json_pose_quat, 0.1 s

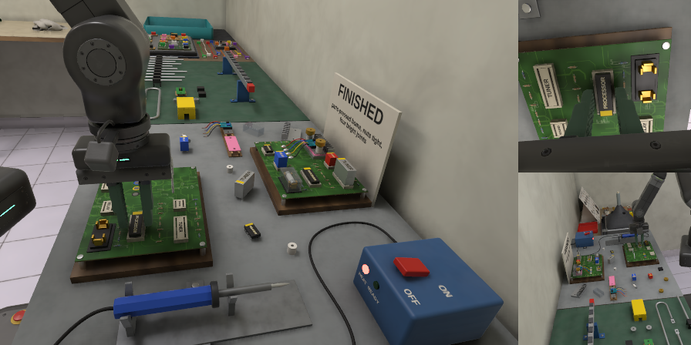R 412 26 54, 0 0 -100, -94 -34 0, 23. Base. Camera 613 -329 361, -7 86 -51, 99 12 7
{"arm": {"position": [0.412, 0.026, 0.054], "rotation": [0.000, -0.817, 0.576, -0.003], "gripper": 0.023}, "base": [0.000, 0.000, 0.000]}

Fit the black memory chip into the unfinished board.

{"arm": {"position": [0.416, 0.028, 0.061], "rotation": [-0.001, -0.817, 0.576, -0.002], "gripper": 0.030}}
